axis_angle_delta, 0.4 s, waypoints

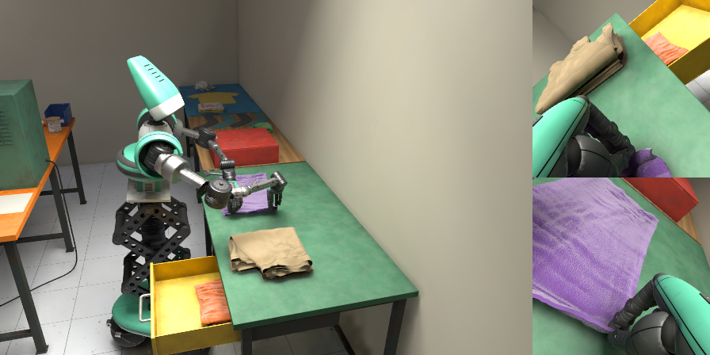R 537 -142 843, -1 1 -100, 12 99 1, 0, tips 15 38 125, 21 50 126, 8 51 126, -12 47 121, -27 49 110. L 342 -130 842, 0 -10 -99, -5 99 -10, 0, tips 14 -44 121, 21 -46 124, 5 -46 125, -13 -47 122, -28 -49 109. Base. Camera 72 -1836 1841, 23 87 -43, 97 -25 1

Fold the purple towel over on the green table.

right position: 0.0 0.2 0.6; rotation: -0.95 0.00 0.30 0.4; thumb: 0.5 4.0 -2.1; index: -0.2 -2.2 -1.0; middle: -0.3 -1.3 -0.6; ring: 0.0 0.0 0.0; little: 0.0 0.0 0.0
left position: 0.0 0.1 0.6; rotation: 0.22 0.97 0.04 0.1; thumb: 0.5 -2.2 -1.2; index: -0.3 1.8 -1.0; middle: 0.0 0.8 -0.5; ring: 0.0 -0.1 0.0; little: 0.0 0.0 0.0
base: 0.0 0.0 0.0
